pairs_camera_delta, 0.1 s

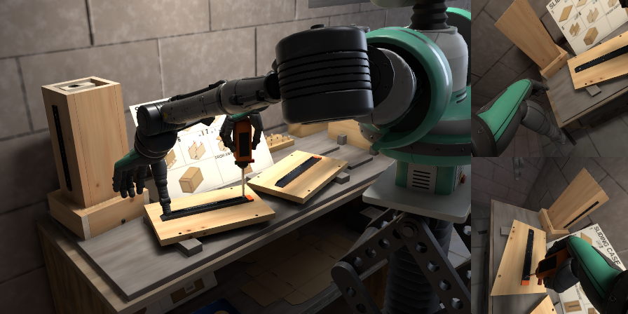R 16 -26 1147, -2 91 41, -100 -2 -2, 36, tips 5 19 123, 22 68 125, 6 72 126, -12 76 122, -28 83 110. L -165 83 893, 4 92 38, 64 27 -72, 96, tips 15 12 123, 21 -106 124, 4 -106 125, -13 -107 122, -28 -104 102. Base. Camera 1454, -3 -92 -38

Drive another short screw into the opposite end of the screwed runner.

R: position x=-1 y=+1 z=+1 rotation rx=+0.4 ry=+6.2 rz=+2.8 grip=-15 thumb thumb_x=+1 thumb_y=+20 thumb_z=-5 index index_x=-1 index_y=-9 index_z=-2 middle middle_x=+0 middle_y=-6 middle_z=-1 ring ring_x=+1 ring_y=-3 ring_z=+0 | L: position x=+0 y=+0 z=+0 | base forward=+0 left=+0 turn_left=+0.0
